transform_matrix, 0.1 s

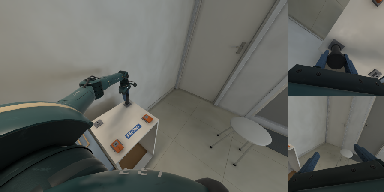R 245 -425 1067, 96 24 -12, 26 -89 38, 110. L 549 517 805, 0 -1 -100, -97 -23 0, 46. Base. Head 33 39. Camera 102 47 1333, 65 42 -63, 54 -84 0
right matrix: 0.015 0.264 0.964 0.245 0.393 -0.888 0.237 -0.425 0.919 0.376 -0.117 1.067; gripper: 0.110
left matrix: 0.233 -0.972 -0.002 0.549 -0.972 -0.233 -0.010 0.517 0.009 0.004 -1.000 0.805; gripper: 0.046
base: 0.000 0.000 0.000
head: 0.576 0.682

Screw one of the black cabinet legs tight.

right matrix: 0.014 0.264 0.964 0.245 0.393 -0.888 0.237 -0.425 0.919 0.376 -0.116 1.066
left matrix: -0.239 -0.971 0.004 0.550 -0.971 0.239 -0.013 0.516 0.012 -0.007 -1.000 0.805; gripper: 0.040
